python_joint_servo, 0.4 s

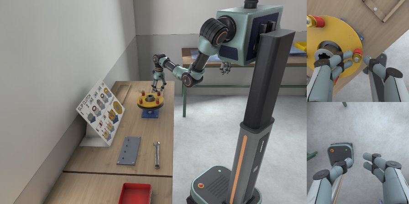R joints -8 28 121 29 -109 105, 362 -322 1040, 0 0 -100, 0 -100 0, 22, tips 0 -20 145, 12 19 146, -12 19 147. L joints 22 -6 80 -9 -103 85, 533 210 1000, -1 6 -100, -10 -99 -6, 23, tips 0 21 145, 12 -20 147, -12 -19 147. Torso joints 931. Base. Camera -561 1053 1699, 70 -51 -50, -60 -80 -4
right.servo_j([-0.140, 0.481, 2.113, 0.511, -1.907, 1.825])
right.gripper.move(0.022)
right.move_thumb(0.000, -0.020, 0.145)
right.move_index(0.012, 0.019, 0.146)
right.move_middle(-0.012, 0.019, 0.147)
left.servo_j([0.387, -0.104, 1.399, -0.163, -1.793, 1.477])
left.gripper.move(0.023)
left.move_thumb(0.000, 0.021, 0.145)
left.move_index(0.012, -0.020, 0.147)
left.move_middle(-0.012, -0.019, 0.147)
torso.move(0.931)
base.move(0.000, 0.000, 0.000)

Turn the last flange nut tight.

right.servo_j([-0.141, 0.482, 2.113, 0.512, -1.907, 1.825])
right.move_index(0.012, 0.018, 0.146)
left.servo_j([0.427, -0.089, 1.340, -0.128, -1.818, 2.292])
left.move_thumb(0.000, 0.021, 0.146)
left.move_index(0.012, -0.019, 0.147)
